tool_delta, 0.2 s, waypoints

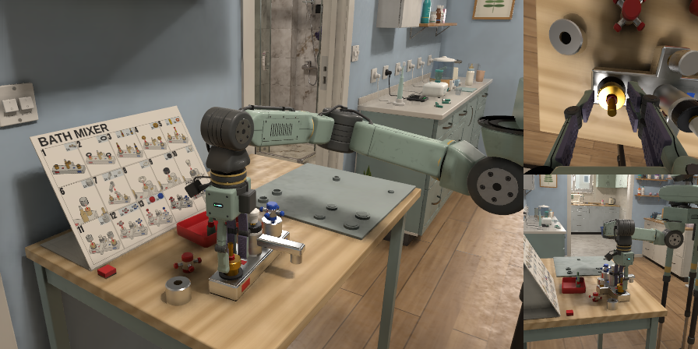R -57 421 717, 0 100 0, 37 0 93, 46. Base. Camera 495, 0 34 94, 100 0 0

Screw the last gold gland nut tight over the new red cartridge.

R499500500500500457500
